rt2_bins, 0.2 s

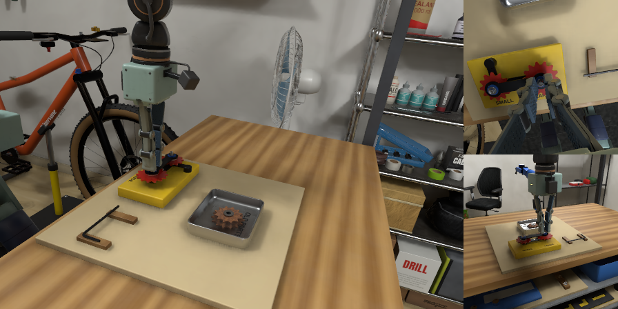R 515 94 90, 1 0 -100, 9 -100 1, 13. Base. Camera 825 -412 372, -26 88 -41, 94 33 10

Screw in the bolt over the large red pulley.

0 128 128 128 127 129 142 255 128 128 128
